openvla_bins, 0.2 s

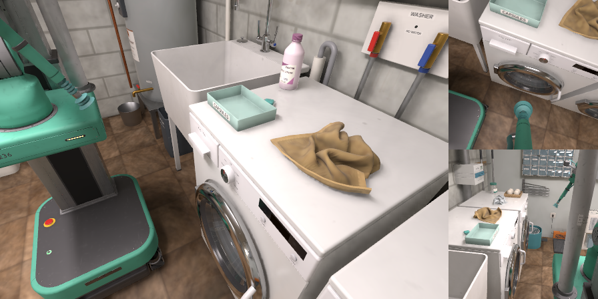R -248 -83 421, 39 57 72, 80 17 -57, 40. Camera 1237, 1 -78 -63

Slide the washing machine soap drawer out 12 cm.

137 132 145 146 145 115 255
